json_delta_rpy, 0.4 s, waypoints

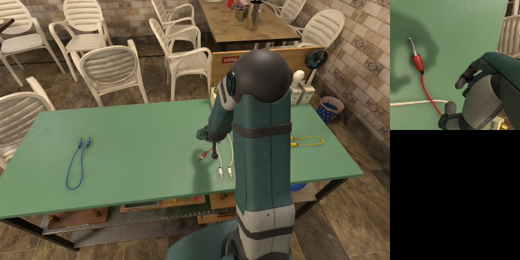R 533 -68 68, 22 -56 -79, 71 66 -27, 15, tips 17 26 106, 17 68 107, 6 44 74. Base. Head -15 49. Camera 16 153 769, 64 -17 -75, -26 -97 0

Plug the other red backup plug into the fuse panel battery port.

{"arm": {"position": {"x": -36.8, "y": 48.3, "z": -17.8}, "rotation": {"roll": 8.5, "pitch": -3.3, "yaw": -6.1}, "thumb": {"thumb_x": 0.7, "thumb_y": -0.2, "thumb_z": 0.0}, "index": {"index_x": -0.2, "index_y": -0.1, "index_z": 0.0}, "middle": {"middle_x": -0.3, "middle_y": 0.0, "middle_z": -0.3}}}
